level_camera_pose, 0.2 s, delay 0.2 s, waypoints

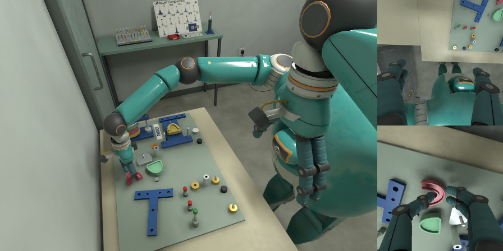R -236 667 501, 0 100 0, -55 0 83, 21, tips 0 -19 145, 12 20 146, -12 19 146. L 155 302 248, 0 100 0, -30 0 95, 126, tips 0 75 145, 12 -74 147, -12 -74 147. Base. Camera 707, -2 66 75, 100 2 0
R441667375500600500445500583021t500500500i500500500m500500500 L539575312500600500470500595126t500500500i500500500m500500500 B500500500

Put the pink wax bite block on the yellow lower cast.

R441668375500600500444501583023t500498501i500500501m500500501
